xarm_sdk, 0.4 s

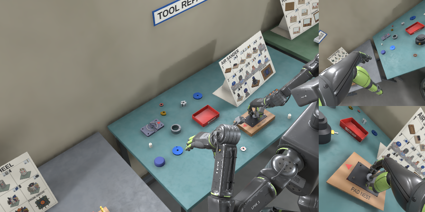R 401 -246 909, 1 -2 -100, 99 -11 1, 28, tips 15 25 124, 24 69 125, 6 68 125, -10 40 66, -21 39 59. L 291 341 1248, 0 0 -100, -100 0 0, 96, tips 15 12 123, 21 -106 124, 4 -106 125, -13 -107 122, -28 -104 102. Base. Camera -196 959 2266, 55 -47 -69, -72 -69 -10
right.set_servo_cartesian([401.5, -246.0, 909.3, 179.6, 0.8, 83.5])
right.set_gripper_position(250)
right.move_thumb(14.9, 25.1, 124.4)
right.move_index(23.9, 68.8, 125.0)
right.move_middle(6.4, 67.8, 125.2)
right.move_ring(-9.7, 40.2, 66.3)
right.move_little(-21.2, 39.2, 59.4)
left.set_servo_cartesian([290.7, 341.0, 1248.2, 179.9, -0.1, -90.0])
left.set_gripper_position(850)
left.move_thumb(15.0, 12.0, 123.1)
left.move_index(21.1, -105.7, 124.2)
left.move_middle(4.0, -106.2, 125.3)
left.move_ring(-12.6, -106.9, 121.5)
left.move_little(-28.2, -104.4, 102.2)
base.move(0.0, 0.0, 0.0)

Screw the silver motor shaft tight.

right.set_servo_cartesian([401.3, -246.1, 909.3, 179.7, 0.8, 81.9])
right.set_gripper_position(192)
right.move_thumb(15.0, 27.5, 124.5)
right.move_index(24.0, 65.2, 125.1)
right.move_middle(6.4, 61.6, 125.2)
right.move_ring(-9.8, 40.0, 65.9)
right.move_little(-21.0, 39.2, 59.2)
left.set_servo_cartesian([290.7, 341.3, 1248.1, 179.8, -0.1, -90.0])
base.move(0.0, -0.1, 0.0)
